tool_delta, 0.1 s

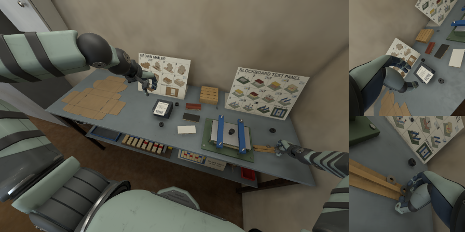R 620 685 266, 2 100 4, 48 -5 88, 22, tips 14 15 90, 14 64 92, 5 37 62, -8 34 55. L -107 346 407, 0 100 0, -45 0 -89, 36, tips 12 -15 104, 20 -63 105, 6 -63 105, -8 -34 55. Base. Head 17 53. Camera 695, 0 80 60, 100 0 0

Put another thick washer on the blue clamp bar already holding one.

R500500500500500500498t500502500i500498500m500500500r500500500 L500500500500500500499t500500500m500500500r500500500 B500500500
